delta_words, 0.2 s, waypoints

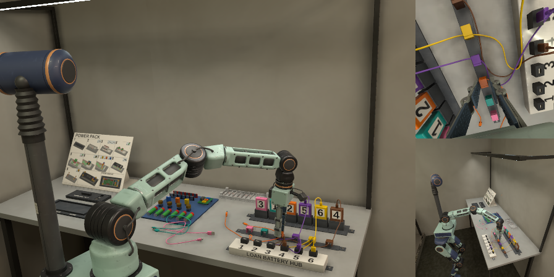R 230 755 1433, -9 99 6, -46 1 -89, 28. Base. Camera 1644, -2 26 97, 100 6 0

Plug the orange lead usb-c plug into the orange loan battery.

R left 9 up 24 away 13 tipaway 2 cw 2 tipleft 4 close 8 B500500500
